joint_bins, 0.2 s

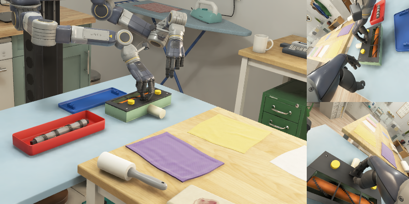R joints 14 92 -96 71 61 -64 65, 634 -18 66, 2 3 -100, 100 3 2, 7, tips 15 35 124, 24 57 126, 7 58 125, -10 42 56, -22 41 51. L joints 40 70 -55 80 73 -83 -19, 577 178 109, 0 0 -100, -68 73 0, 46, tips 15 -16 124, 24 -77 126, 6 -77 125, -10 -40 66, -21 -39 59. Torso joints 525. Base. Camera 1862 -1254 768, -64 67 -38, 70 71 7

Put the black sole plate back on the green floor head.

128 127 127 128 127 129 129 0 128 128 128 128 128 128 128 128 128 128 128 128 128 128 128 128 128 128 128 128 128 128 122 128 128 128 128 128 128 128 128 128 128 128 128 128 128 128 128 128 128 128
